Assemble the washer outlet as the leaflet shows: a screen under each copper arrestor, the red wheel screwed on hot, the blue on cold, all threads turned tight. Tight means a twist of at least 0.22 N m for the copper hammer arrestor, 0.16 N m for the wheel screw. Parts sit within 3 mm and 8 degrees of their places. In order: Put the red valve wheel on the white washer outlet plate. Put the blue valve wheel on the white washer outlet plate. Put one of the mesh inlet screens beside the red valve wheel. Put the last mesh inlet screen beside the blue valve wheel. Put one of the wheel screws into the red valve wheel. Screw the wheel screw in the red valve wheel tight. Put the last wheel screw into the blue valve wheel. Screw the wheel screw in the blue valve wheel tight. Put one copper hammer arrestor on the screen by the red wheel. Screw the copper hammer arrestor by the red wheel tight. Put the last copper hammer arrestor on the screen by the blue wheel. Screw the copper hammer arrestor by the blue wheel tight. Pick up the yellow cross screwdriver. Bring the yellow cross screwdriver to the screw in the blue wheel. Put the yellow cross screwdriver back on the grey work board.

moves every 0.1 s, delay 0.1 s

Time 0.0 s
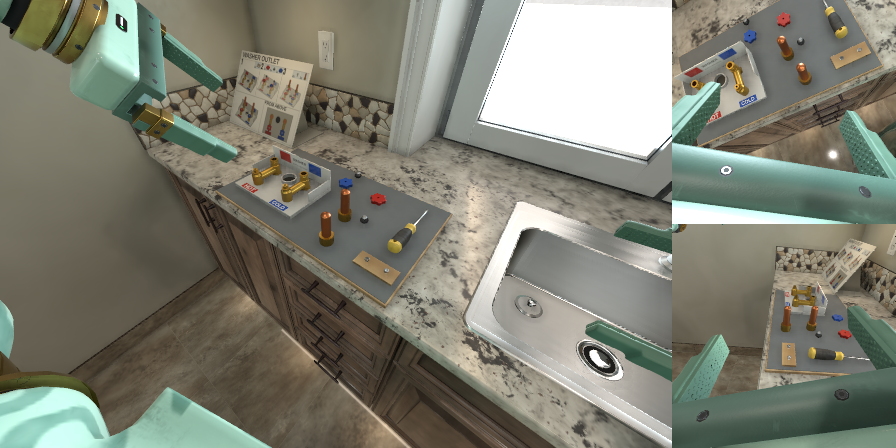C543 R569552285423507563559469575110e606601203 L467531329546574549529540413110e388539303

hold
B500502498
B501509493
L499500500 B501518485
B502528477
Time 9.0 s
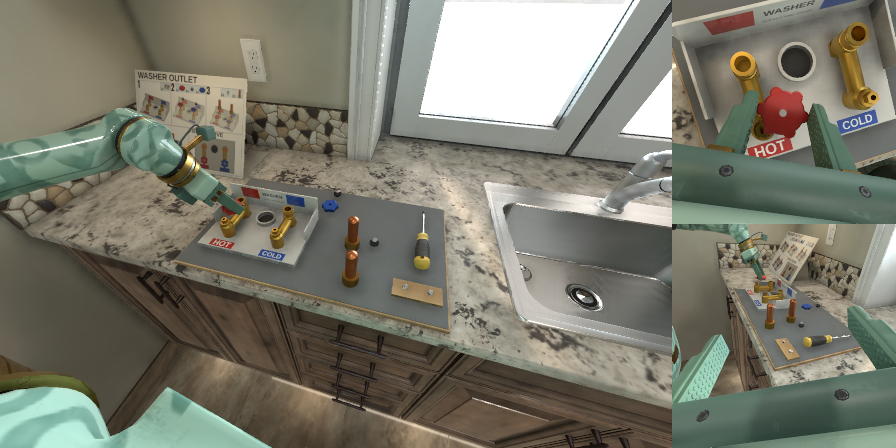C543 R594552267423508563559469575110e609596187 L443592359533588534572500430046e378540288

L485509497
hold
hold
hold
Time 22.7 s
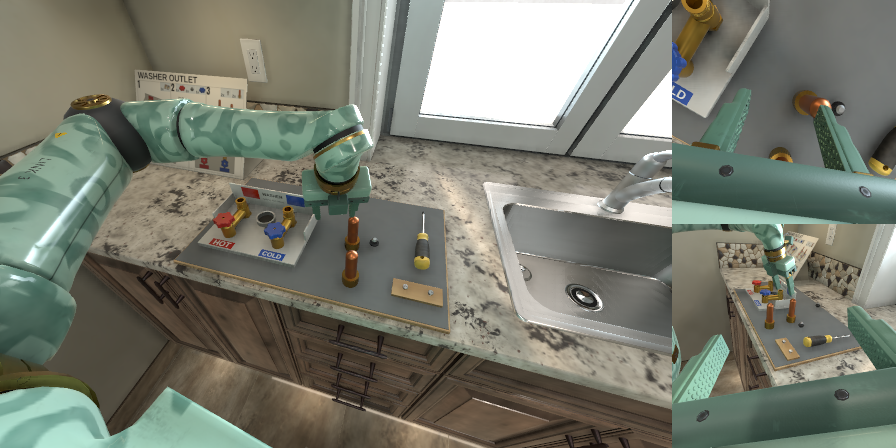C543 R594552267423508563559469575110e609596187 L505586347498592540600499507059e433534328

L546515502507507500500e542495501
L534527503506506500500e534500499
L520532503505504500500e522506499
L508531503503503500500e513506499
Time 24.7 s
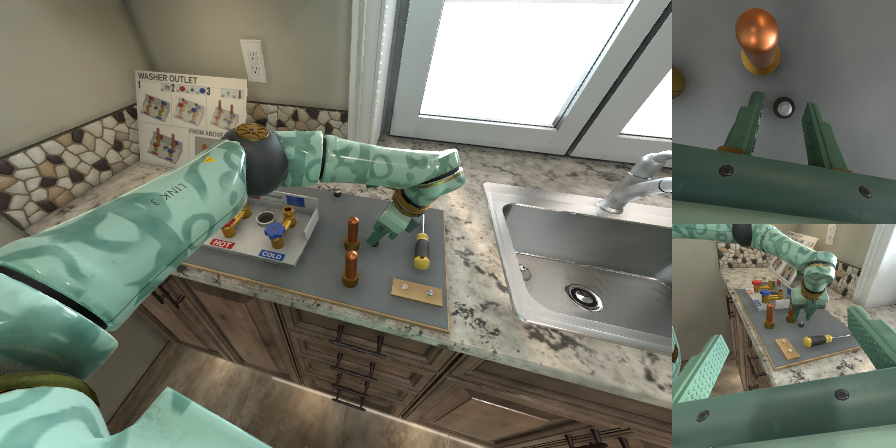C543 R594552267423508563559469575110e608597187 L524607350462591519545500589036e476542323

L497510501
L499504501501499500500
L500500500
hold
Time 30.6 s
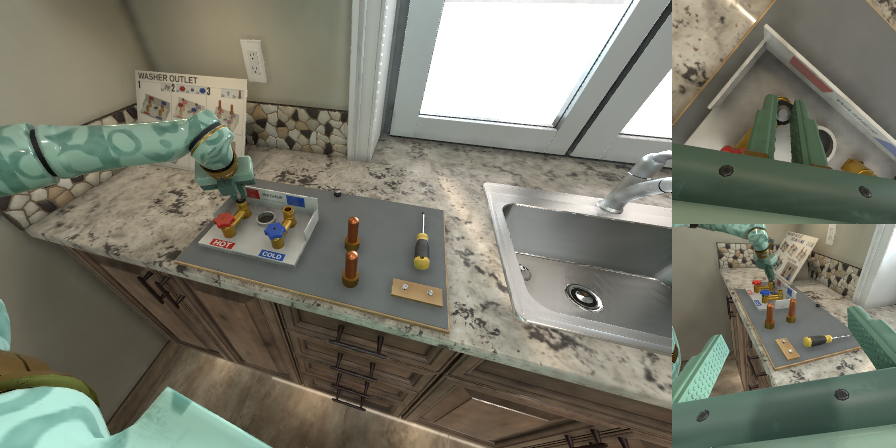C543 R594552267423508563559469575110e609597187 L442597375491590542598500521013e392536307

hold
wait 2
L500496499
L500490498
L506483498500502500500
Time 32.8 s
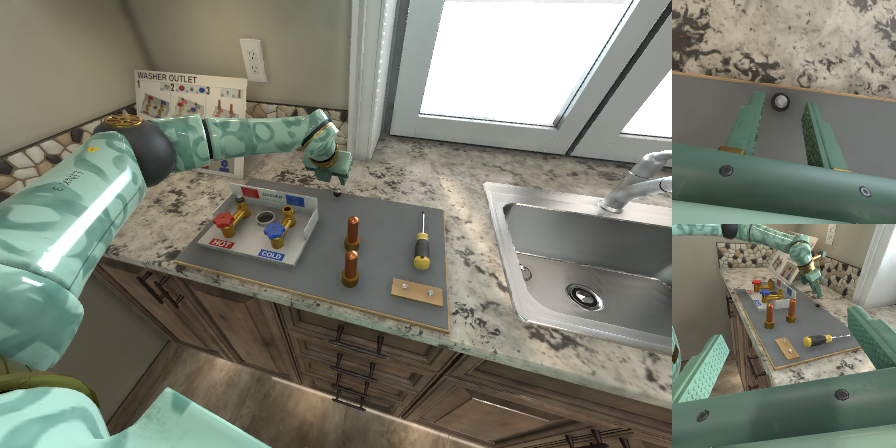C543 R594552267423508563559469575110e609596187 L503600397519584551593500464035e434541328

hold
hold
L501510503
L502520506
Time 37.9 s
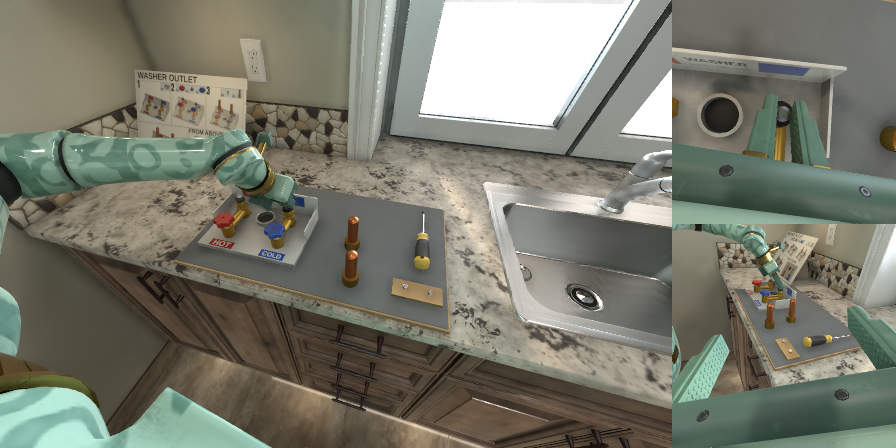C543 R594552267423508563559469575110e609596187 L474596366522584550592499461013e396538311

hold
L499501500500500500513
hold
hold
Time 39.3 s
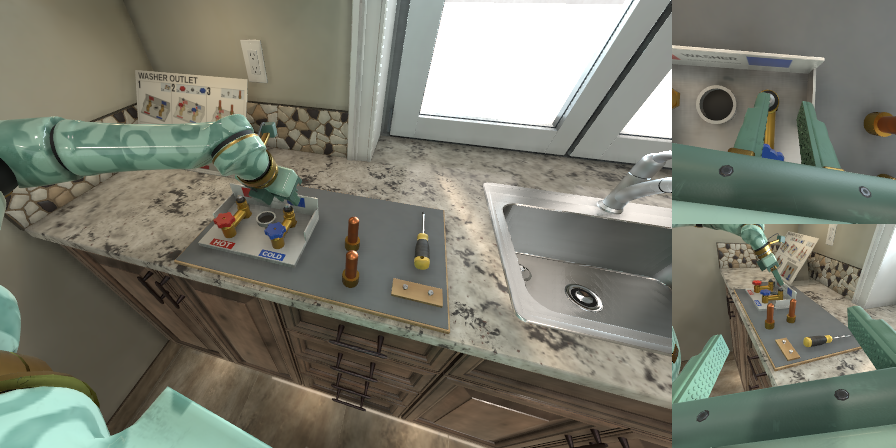C543 R594552267423508563559469575110e609597187 L478589361521586547590502457027e397535312

L545497468493511510500
L545500468493513510500e545484523
Re501501500 L544501469492514509500e548485520
L542502470491514509500
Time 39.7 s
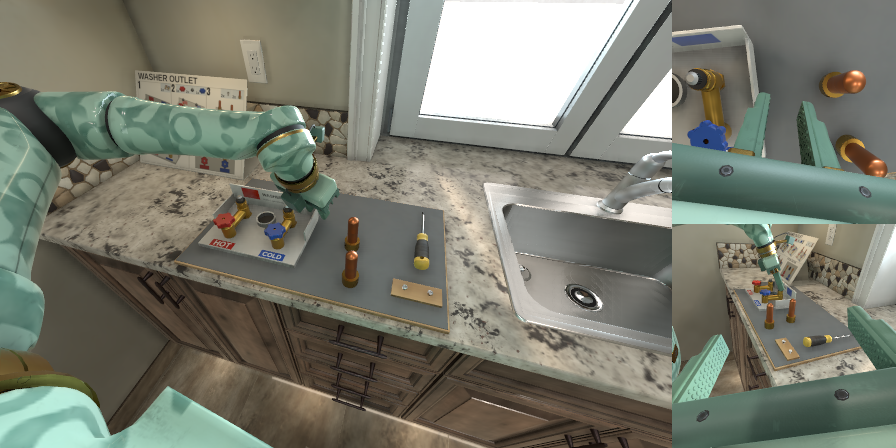C543 R594553267423508563559469575110e608597187 L495588348516592536581509442027e413530321

L542503470491514509500
L542502471491514508500
L542502470491514507500
L542503470491515507500
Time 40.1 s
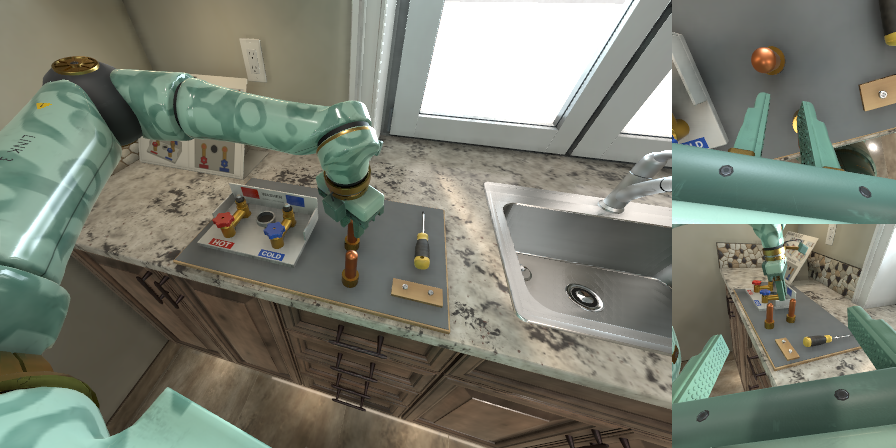C543 R594552267423508563559469575110e609596187 L513588336509597521567510426027e433525327

L544505469491514506500
L544509469491514505500
L539516472491512504500
L532523477493510503500
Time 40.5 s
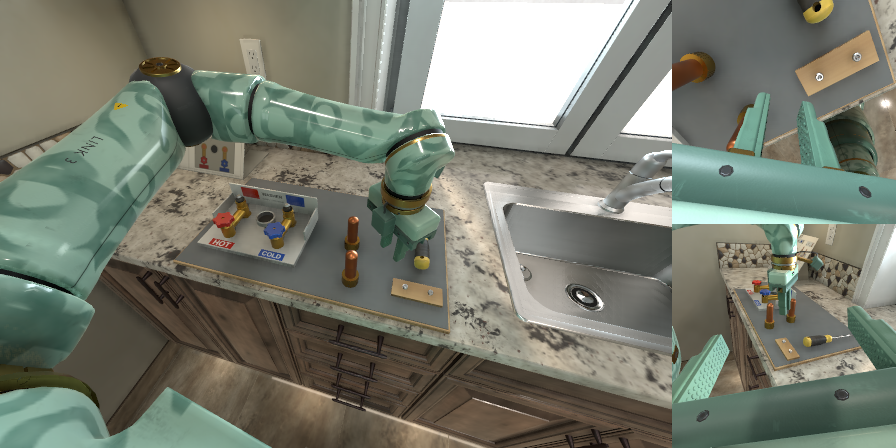C543 R594552267423508563559469575110e609596187 L530591323503600507549505413027e455525327

L520527486495507502500
L510526493497505501500
L503517498
hold
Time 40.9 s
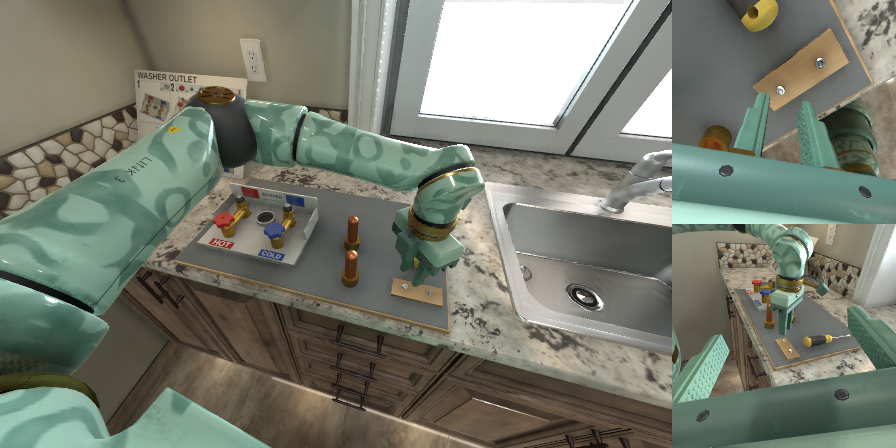C543 R594552267423508563559469575110e609596187 L538602318500600500541500409027e468532326

hold
L499499499
hold
L499501500
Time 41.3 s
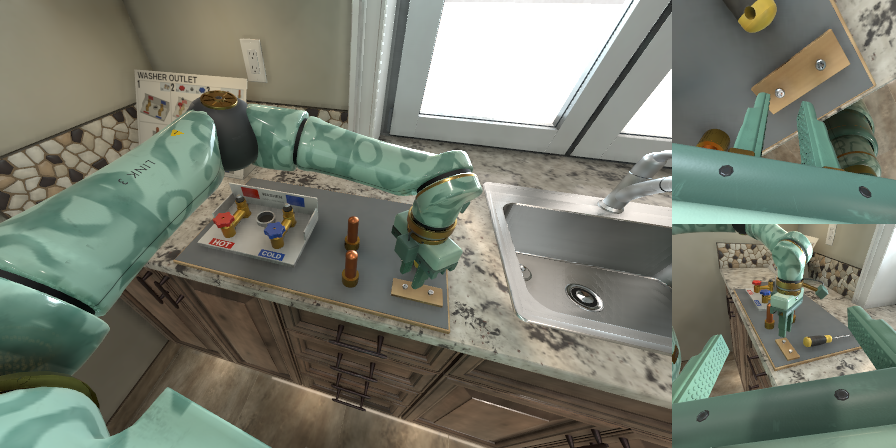C543 R594552267423508563559469575110e609596187 L538602318500600500541500409027e468533326

L498509501
L496518502
L497521502
L498518501
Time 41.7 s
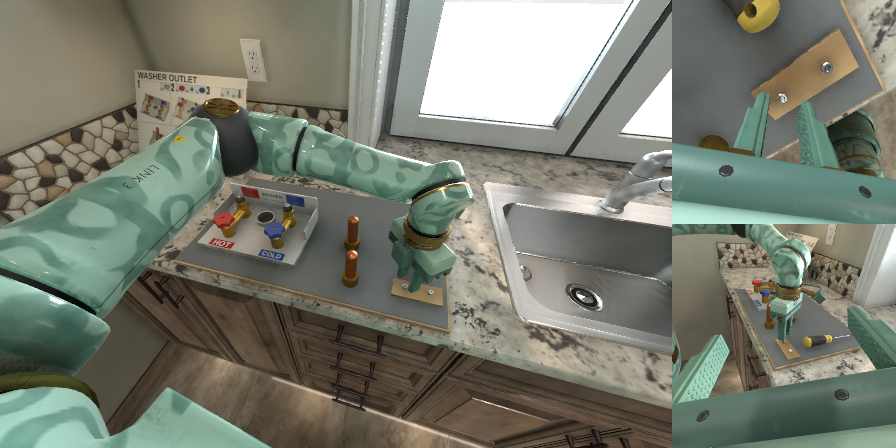C543 R594552267423508563559469575110e609596187 L537607318500600500541500409027e467535326

L500510500500500500500
hold
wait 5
L499499499
hold
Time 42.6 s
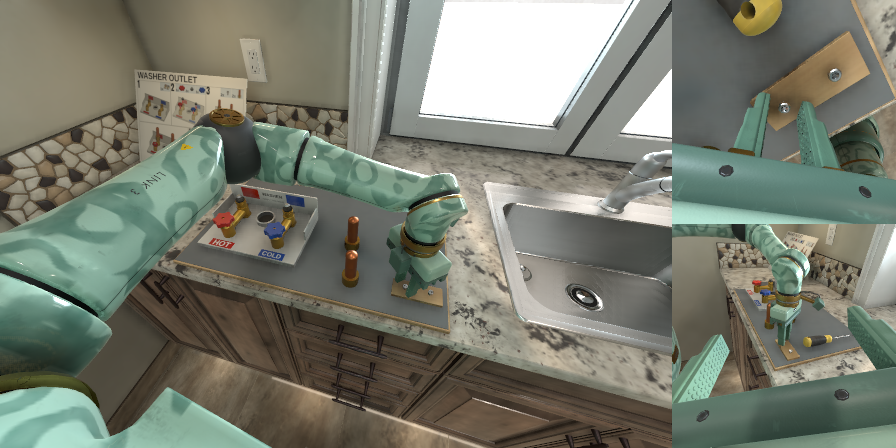C543 R594552267423508563559469575110e609596187 L537611318500600500541500409027e467538326

hold
hold
L500500500500500500473
hold
hold
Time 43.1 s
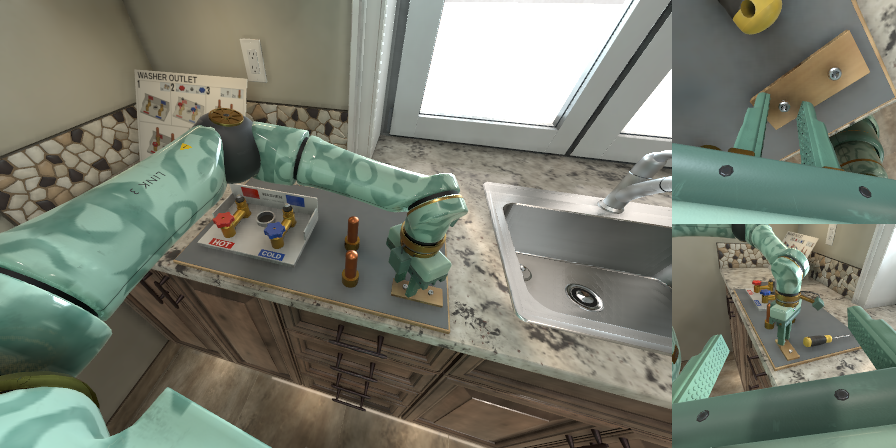C543 R594552267423508563559469575110e609596187 L537611318500600500541500409016e467538326

hold
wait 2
L500496500
L500489500
L499478499500497500500
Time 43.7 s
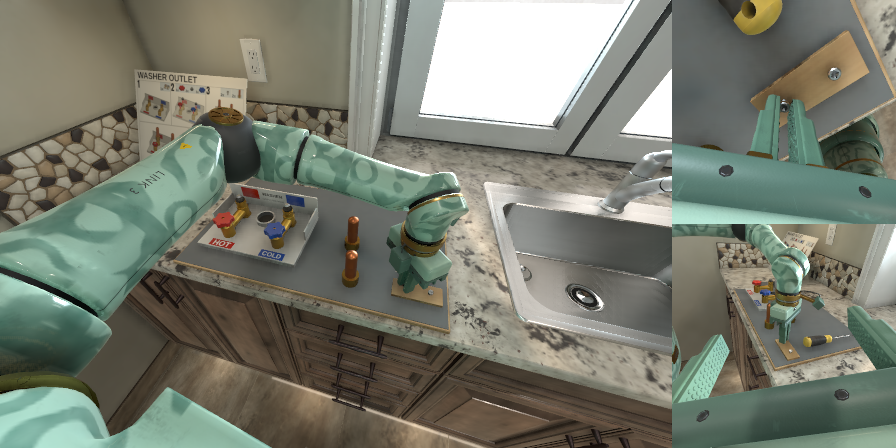C543 R594552267423508563559469575110e609596187 L537610318500600500541500409009e467538326

L499467499500492500500
L496456501499482500500
L489447504499470500500
L476450508499461500500
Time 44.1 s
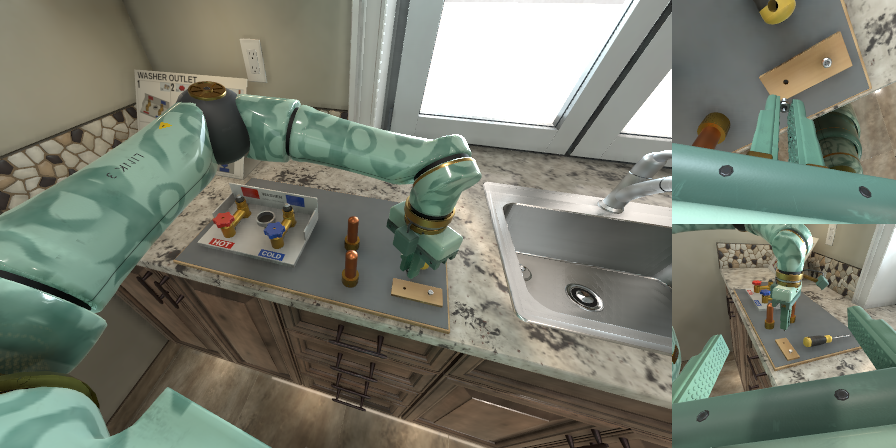C543 R594552267423508563559469575110e609596187 L536595319500600500557500418009e465531326

L462462513500457500500
L453478517499455501500
L450492519499453501500
L451502519499453501500
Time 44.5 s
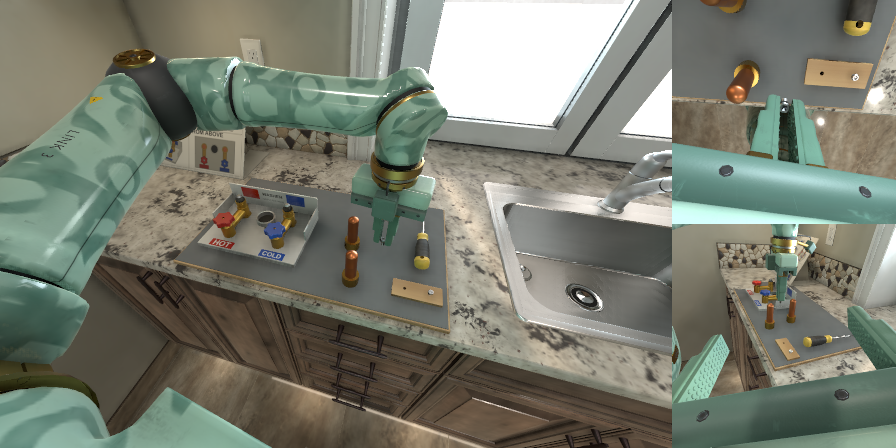C543 R594552267423508563559469575110e609596187 L521581325501600500594499466009e451523327

L452506518500453501500
L453507517500453501500
L454507517500453501500
L454507517500454500500
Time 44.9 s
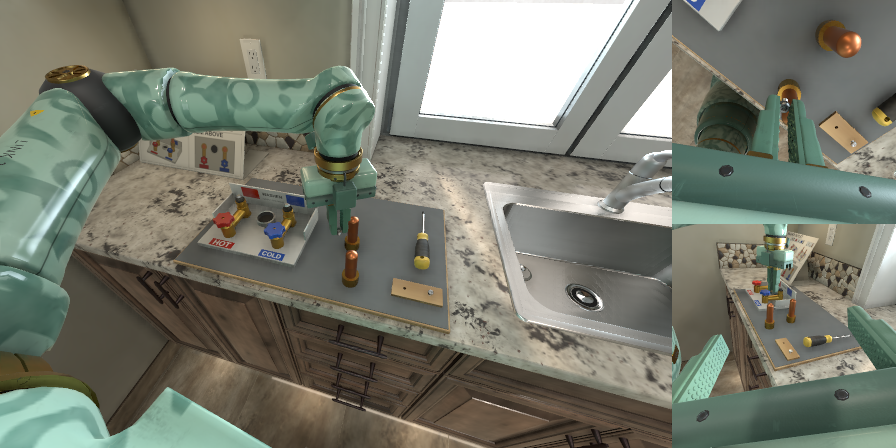C543 R594552267423508563559469575110e609596187 L501583332500600500594500533009e431527327

L455506517500454500500
L454506516499454500500
L454506517499454501500
L453507518500453501500
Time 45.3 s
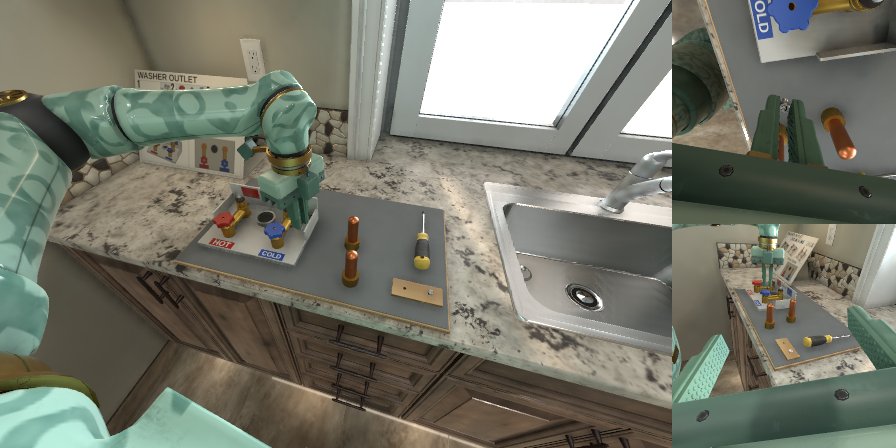C543 R594552267423508563559469575110e609596187 L482586339501600499554500584009e414532322

L451507518500453501500
L448506519500453500500
L446507520500454500500
L445507520500457501500
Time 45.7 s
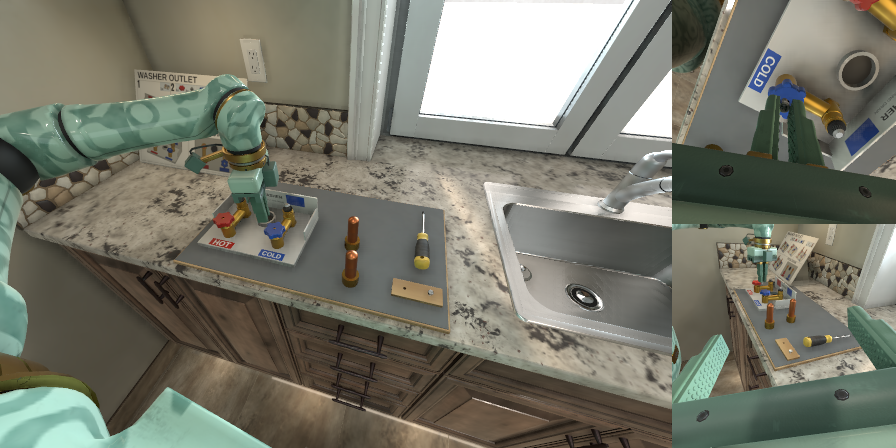C543 R594552267423508563559469575110e609596187 L462589347501600499489501599009e400536314

L447507519500462501500
L454506517500469501500
L462505514501478501500
L475503509501487500500
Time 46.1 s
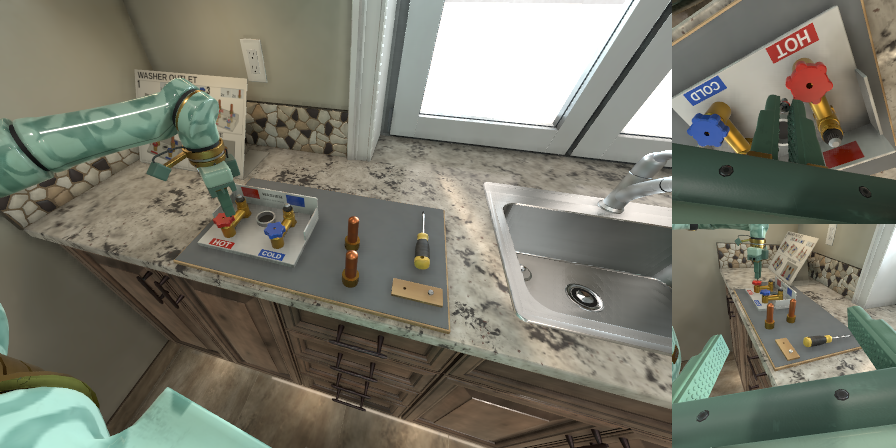C543 R594552267423508563559469575110e609596187 L442592355500600499442501581009e390538305

L489501504500494500500
hold
L501499500
hold
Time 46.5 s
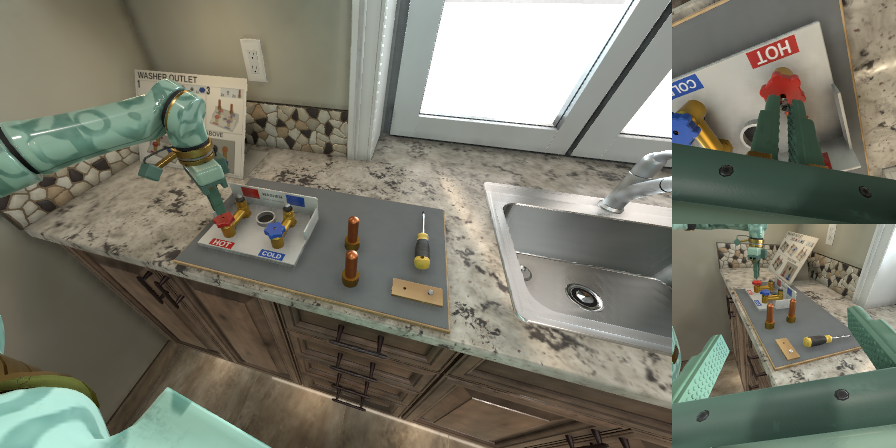C543 R594552267423508563559469575110e609596187 L437592357500600500435500576009e388539303

L500500499
L501502499
L501504500
L501504500
L501504500
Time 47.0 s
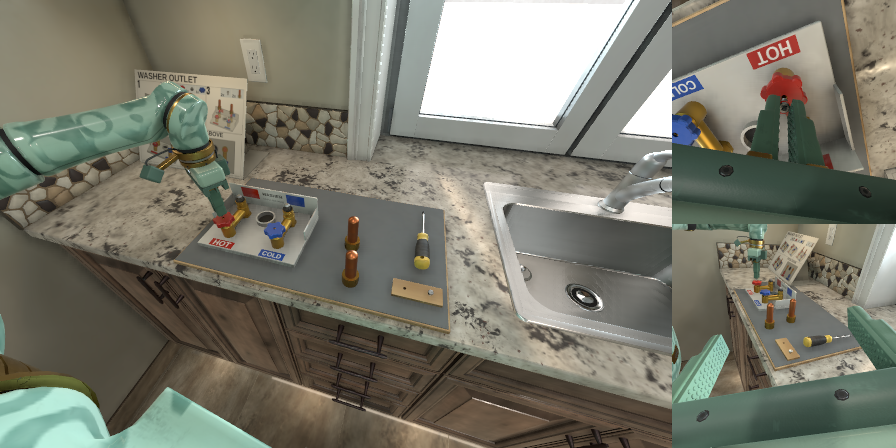C543 R594552267423508563559469575110e609596187 L437594356500600499435500576009e388539303

L501504499
L500505499
L499505500
L499504500
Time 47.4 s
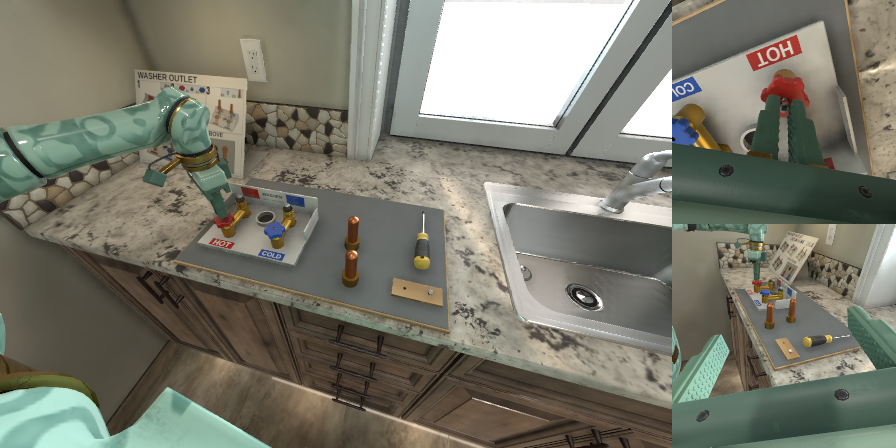C543 R594552267423508563559469575110e609596187 L438596356500600499435500576009e388540304

L500504500
L500503500
L500499500
hold
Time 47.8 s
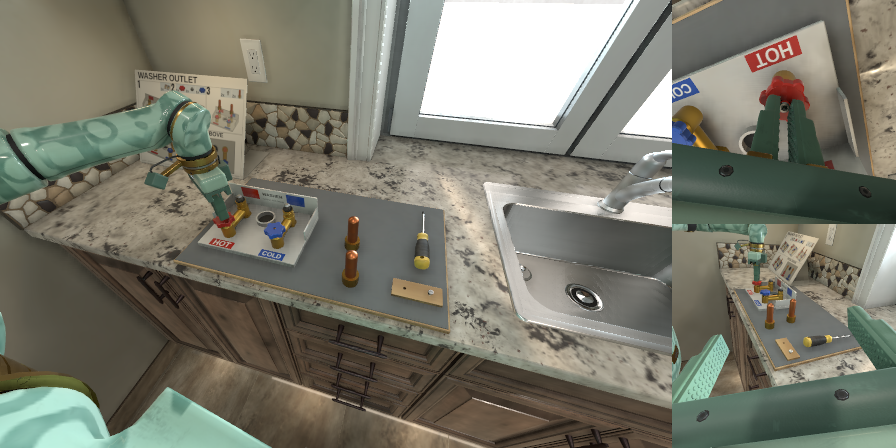C543 R594552267423508563559469575110e609596187 L437597357500600500435500576009e389540304

hold
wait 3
L500500500500522500500
L500500499500544500500
L500500499500555500500
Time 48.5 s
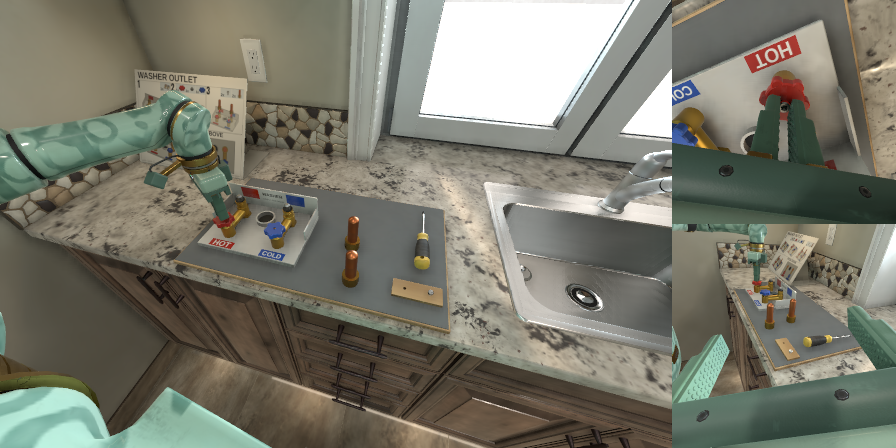C543 R594552267423508563559469575110e609596187 L438597356500600499444501583009e389540304

L500500499500555500500
L500500500500555500500
L500500500500555500500
L500500500501556500500
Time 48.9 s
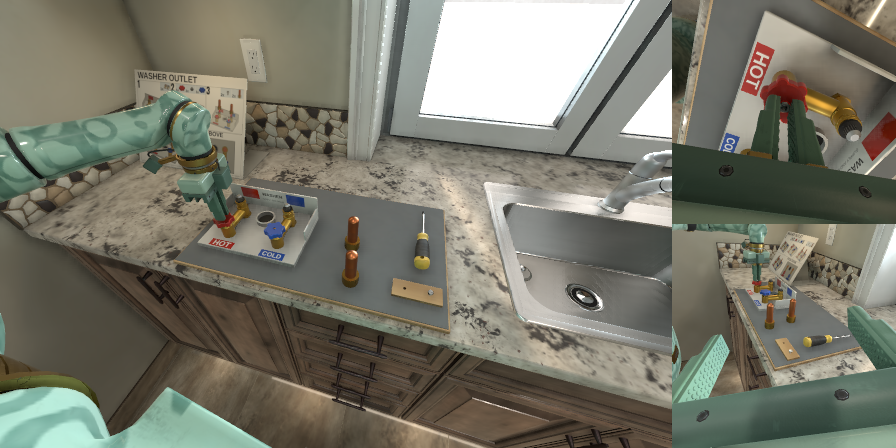C543 R594552267423508563559469575110e609596187 L438597356500600499519501598009e389539304

L500500500501556500500
L500500500500555500500
L499499500500555500500e499494499
L499499500500556500500
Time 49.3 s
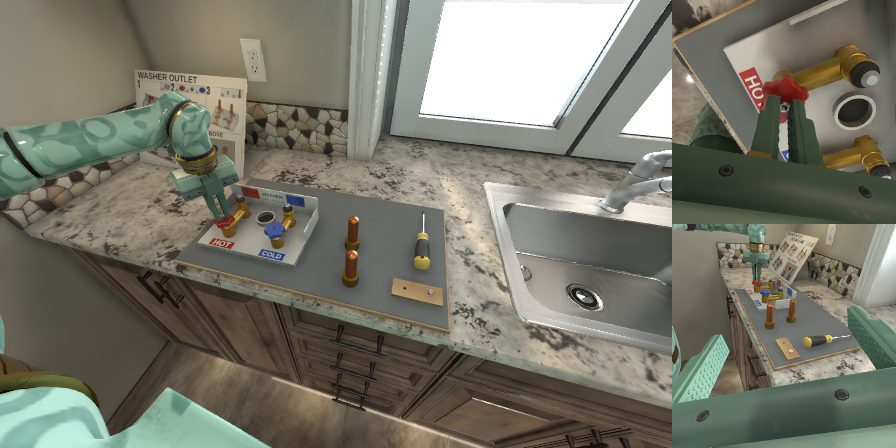C543 R594552267423508563559469575110e609596187 L437597356500600499583500555009e388539304

L499499500501556500500
L499499500501555500500
L499499500500555500500
L499499500500556501500
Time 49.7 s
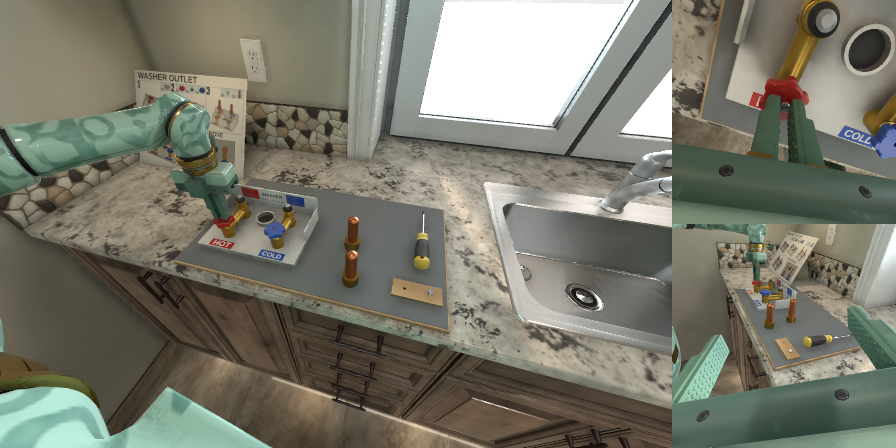C543 R594552267423508563559469575110e609596187 L437597356500600500598500479009e388538303

L500499500500556501500
L500499500500555500500
L499499500500555500500
L499499500500555500500
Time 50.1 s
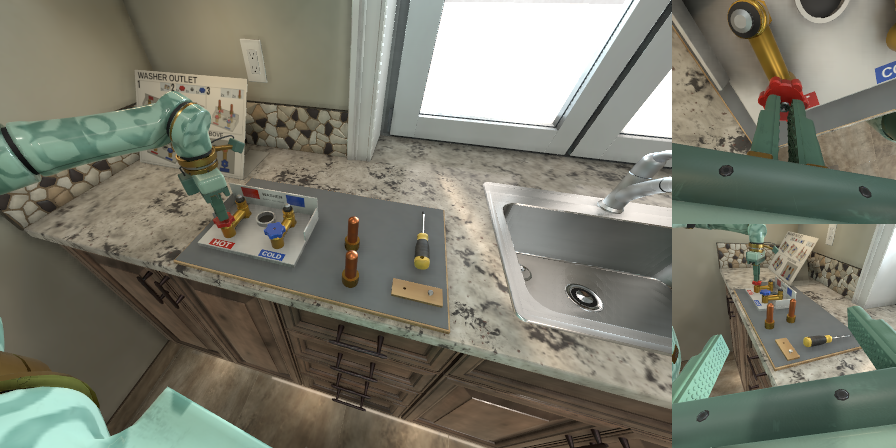C543 R594552267423508563559469575110e609596187 L437597356500600499553500415009e389537303

L499499500500555500500e499495499
L500499500500556500500
L500499501500556500500
L500499501500555500500
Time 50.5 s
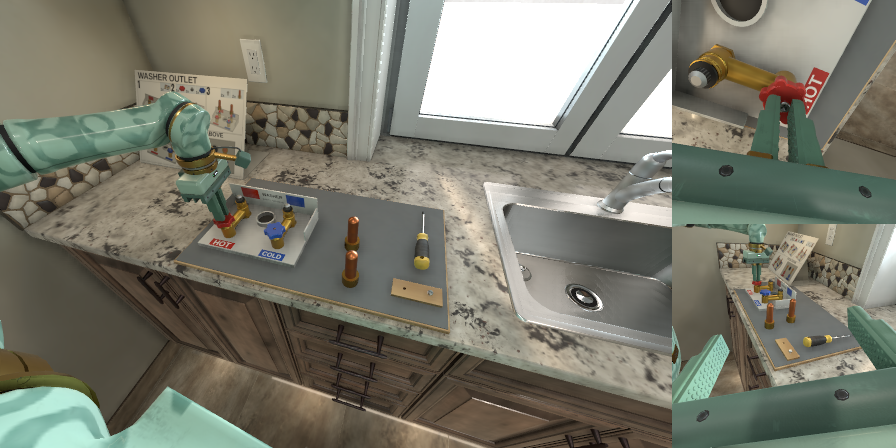C543 R594552267423508563559469575110e609596187 L437597356500600499476499403009e389536303

L500499501501556500500
L500499501501556500500
L500499500501552500500
L500499500500533501500
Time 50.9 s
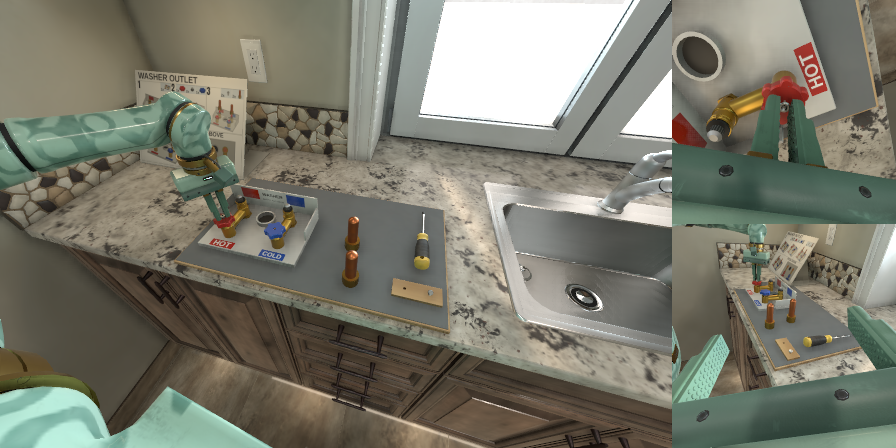C543 R594552267423508563559469575110e609596187 L437597357500600499414500449009e389535304

L500499500500513500500
hold
hold
L499499500500476500510
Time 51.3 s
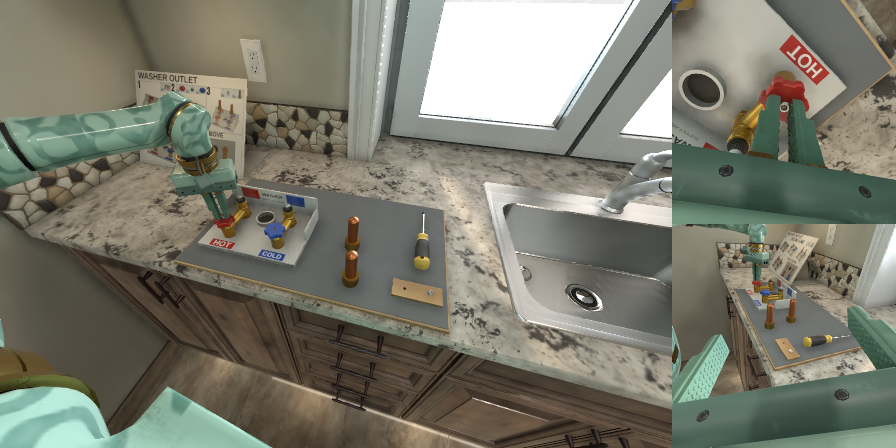C543 R594552267423508563559469575110e609596187 L437597357500600499403500476009e389535304

L500499500500451500509e500497501
L500500500500439500500
L500500500500438500500
L500500499500438500500
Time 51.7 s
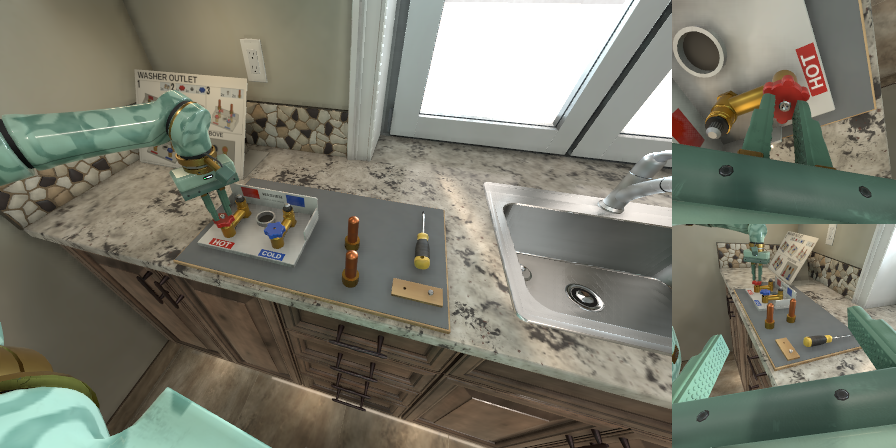C543 R594552267423508563559469575110e609596187 L437597357500600499429500429018e389534304

L500500499500439500500
L500500499500439500500
L499499500501438500500
L499499500501439500500
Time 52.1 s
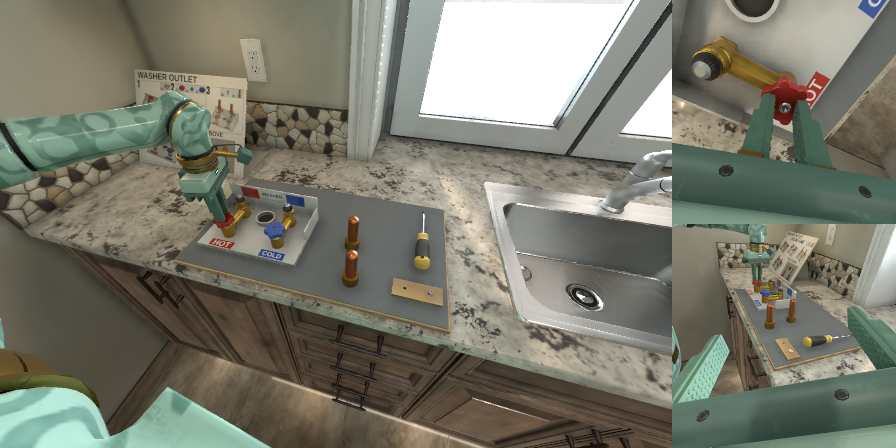C543 R594552267423508563559469575110e609596187 L437597357500600499510499401018e389536304

L500500499500438499500
L500500499500438499500
L500500499500439500500e499500499
L500500500500439500500
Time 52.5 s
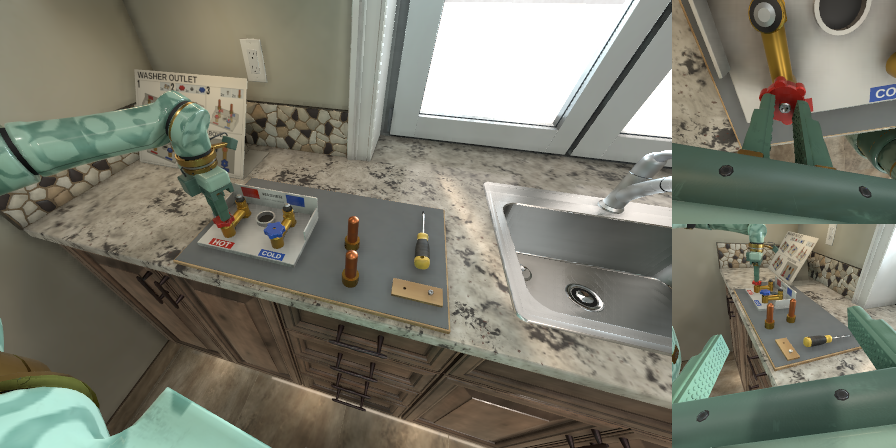C543 R594552267423508563559469575110e609596187 L437597356500600500583499445018e388537303

L501499500500438500500
L500500499500438500500
L500500500500439500500
L499500500500438500500
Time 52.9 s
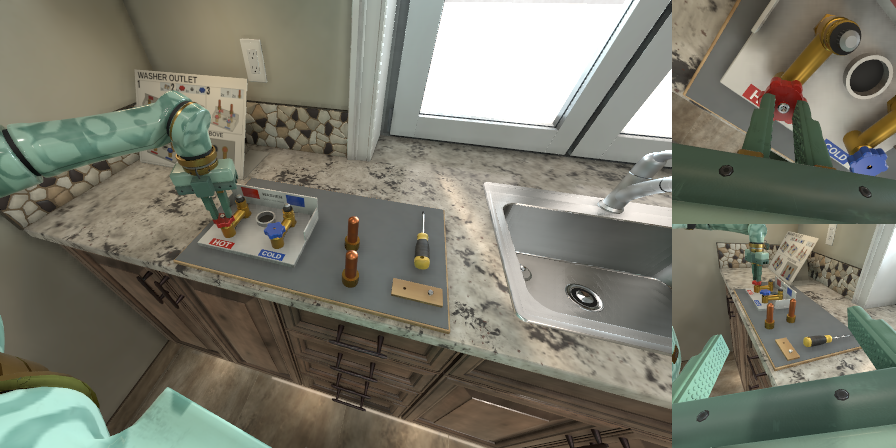C543 R594552267423508563559469575110e609596187 L437597356500600500596500529018e388538303

L500499499500439500500
L500499499500439500500e499500499
L500500500500439499500
L500500500500438499500
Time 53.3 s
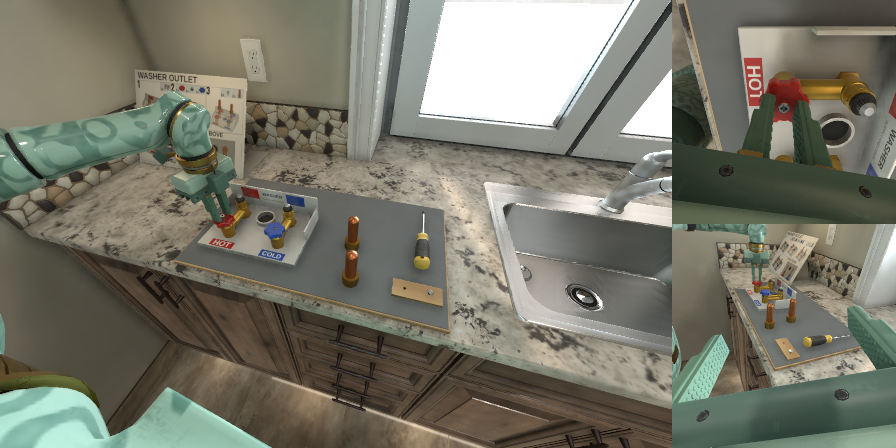C543 R594552267423508563559469575110e609596187 L437597356500600500539501592018e388539303

L500500499500438500500
L500499500500438500500
L500499500500443500500
L500500499500463500500
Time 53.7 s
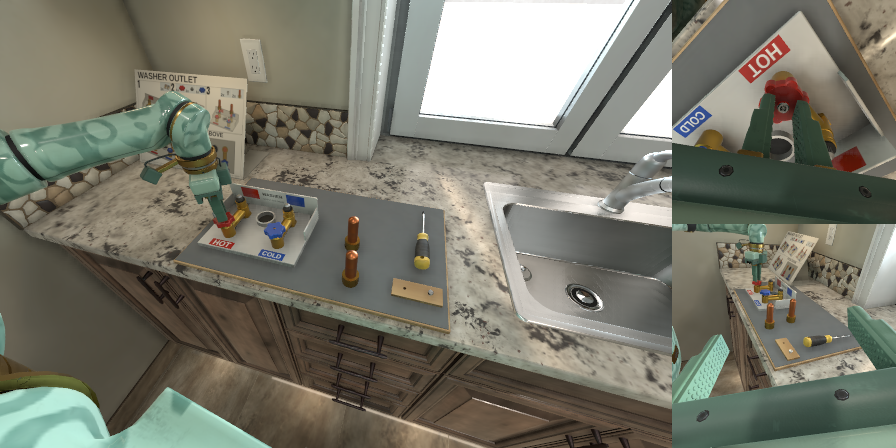C543 R594552267423508563559469575110e609596187 L437597357500600500453500588018e388541303

hold
hold
hold
L500500500500524500482
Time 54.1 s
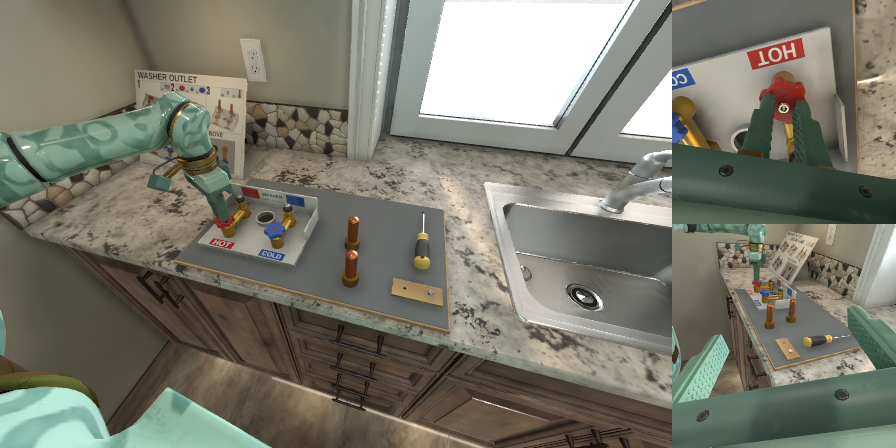C543 R594552267423508563559469575110e609596187 L437597356500600500427500568018e388541303

L500500500500547500500e499495499
L500499500500558500500
L500499500500558500500
L500499500500559500500
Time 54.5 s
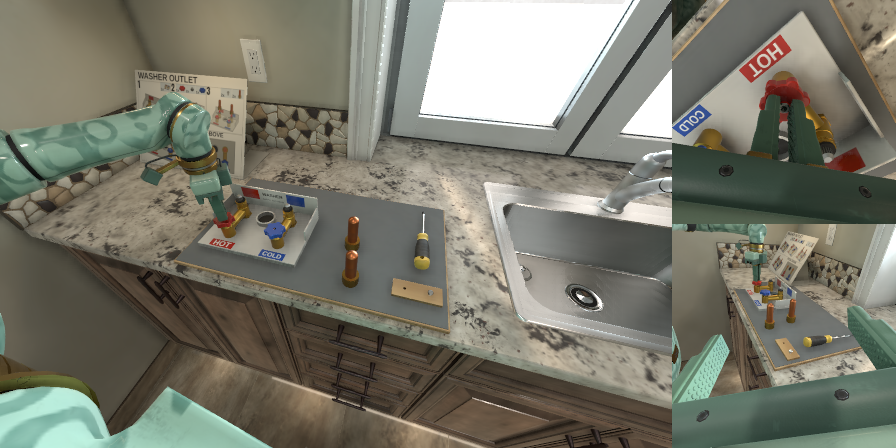C543 R594552267423508563559469575110e609596187 L437597356500600500471500596009e388540303

L500499500500560500500
L500499500501559500500
L500499500501559500500
L500499500501559500500
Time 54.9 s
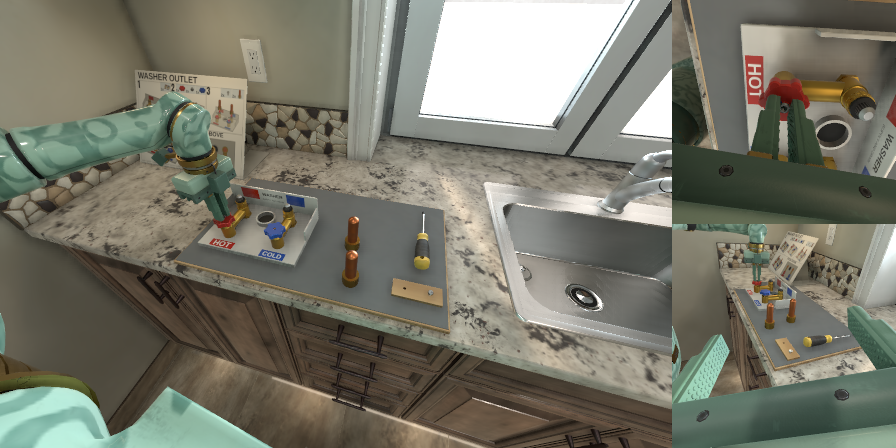C543 R594552267423508563559469575110e609596187 L437597356500600499553500585009e388539303

L500499500500559501500e500494500
L500499500500559501500
L500499500500559500500
L500499500500559500500
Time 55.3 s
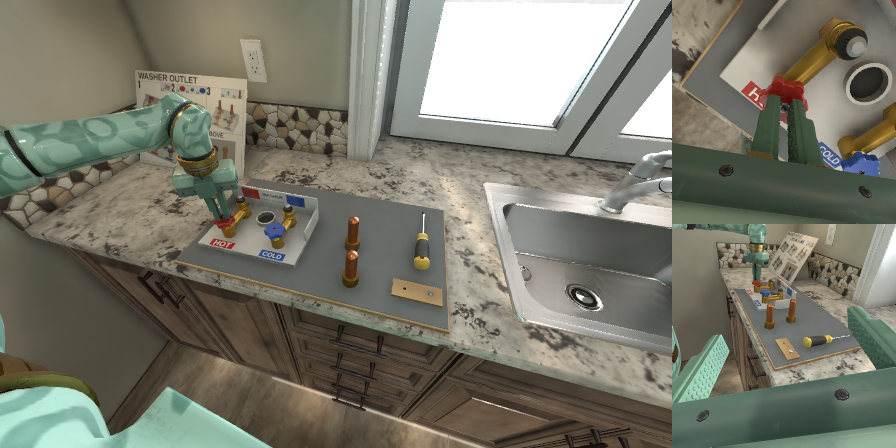C543 R594552267423508563559469575110e609596187 L437598357500600499599500516009e389538304

L500499500500559500500
L500499500500559500500
L500499500500559500500
L500499500500559500500
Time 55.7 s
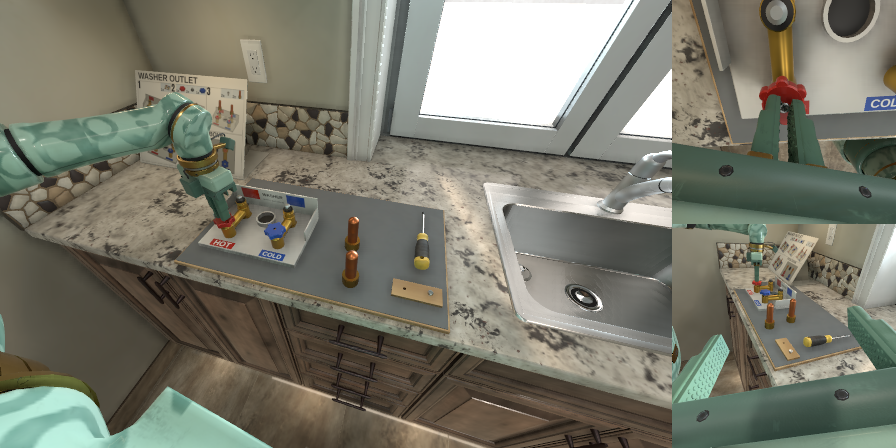C543 R594552267423508563559469575110e609596187 L437598357500600499578500437009e389538304

L500499500500559500500
L500499501500559500500
L500499501500559500500e500493501
L500499501501559500500
